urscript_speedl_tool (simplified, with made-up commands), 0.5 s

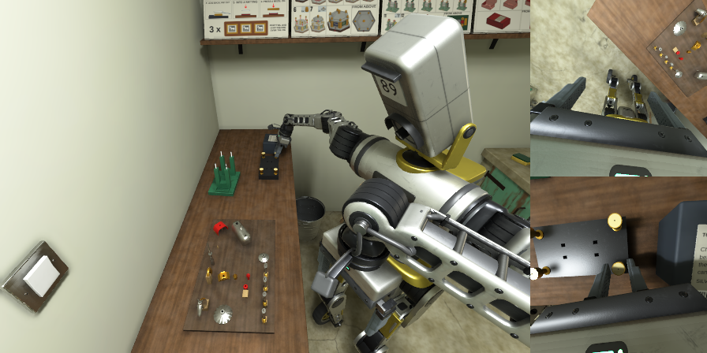R 45 753 1203, -35 94 -4, -8 1 100, 30. L 129 430 221, 0 100 0, -47 0 88, 110. Base. Camera 809, -2 61 80, 100 3 0

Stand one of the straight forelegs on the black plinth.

right: speedl(in_tool([0.041, -0.010, -0.050, 0.00, 0.00, 0.00]), a=5)
right: rq_move(175)
left: speedl(in_tool([0.000, 0.000, 0.000, 0.00, 0.00, 0.00]), a=5)
left: rq_move(0)
set_base([0.000, 0.000, 0.000])
